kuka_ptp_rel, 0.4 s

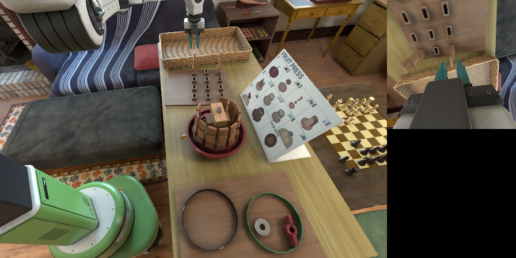R joints -66 79 94 66 -82 -82 123, 835 288 204, -1 0 -100, -84 55 1, 26. Torso joints 551. Base. Camera 330 -452 705, 32 48 -82, 82 -57 -1

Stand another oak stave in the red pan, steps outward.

PTP_REL {A1 0.38, A2 -0.89, A3 -0.14, A4 -1.80, A5 0.33, A6 0.77, A7 1.06}
